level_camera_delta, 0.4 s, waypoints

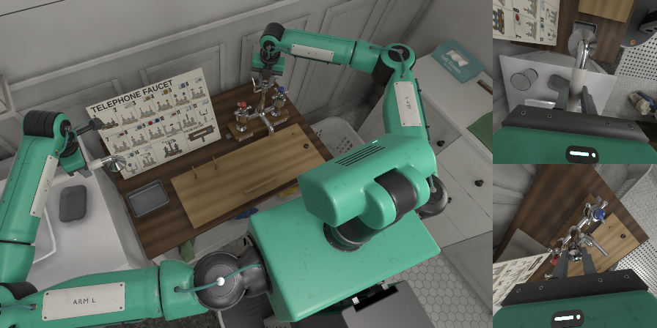R 128 876 807, 0 100 0, 99 0 -16, 25. L -405 799 388, 0 100 0, 49 0 -87, 23. Base. Camera 1141, 6 88 46, 100 -7 0

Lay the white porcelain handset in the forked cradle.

R500500499498600500475 L500499500500500500477
